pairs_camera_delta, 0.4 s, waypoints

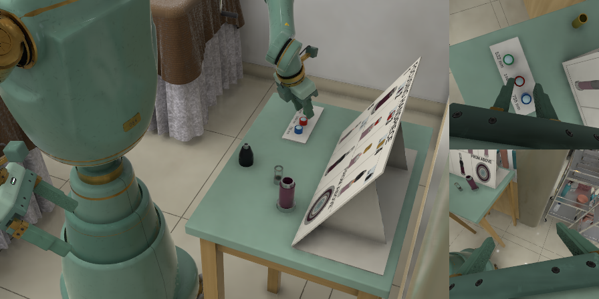R -254 120 905, 76 52 40, 14 46 -88, 110. L 207 -104 1475, 33 60 73, 54 52 -66, 34. Base. Camera 922, -2 -77 -64

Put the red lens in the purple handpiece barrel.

R: position x=+0 y=+0 z=+0 | L: position x=+4 y=+16 z=+28 rotation rx=-0.8 ry=-0.4 rz=-0.3
